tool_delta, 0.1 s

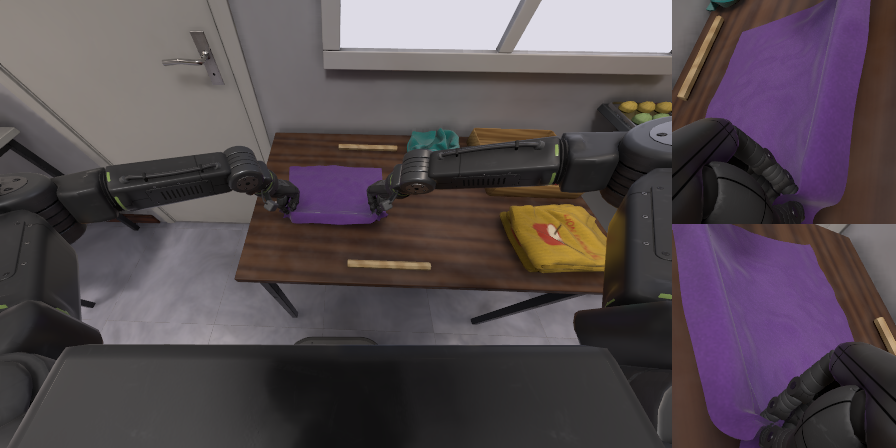R 115 510 361, 11 98 -15, -58 18 80, 0, tips 15 34 104, 21 44 106, 4 41 105, -11 38 102, -23 40 92. L -133 511 361, -14 98 -13, -68 -19 -70, 0, tips 13 -36 103, 17 -47 105, 3 -44 104, -11 -41 103, -23 -42 92. Base. Head 0 58. Camera 1338, 0 85 53, 100 0 0

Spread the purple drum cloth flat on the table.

R513487516505500500500t501517493i496487495m500496498r500500500 L514512516494500501500t501487494i500511496m501504498r500500500l500500500 B500500500 E500500
